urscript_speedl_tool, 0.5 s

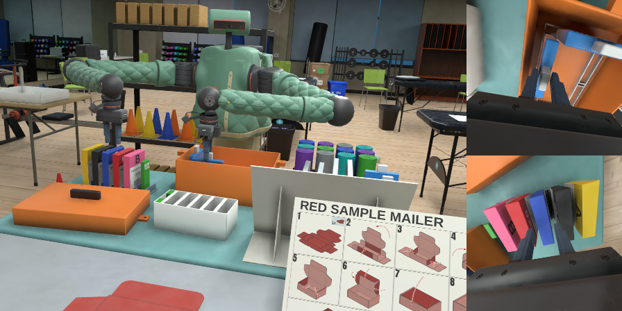R -443 393 1528, 0 100 0, -95 0 32, 36. L -77 419 1472, 0 100 0, 21 0 98, 24. Camera 586, 1 27 96, 100 -5 0

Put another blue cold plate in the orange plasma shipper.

speedl(in_tool([0.000, 0.000, 0.000, 0.00, 0.00, 0.00]), a=5) # right
rq_move(171) # right
speedl(in_tool([-0.049, 0.010, -0.148, 0.00, 0.00, 0.00]), a=5) # left
rq_move(182) # left
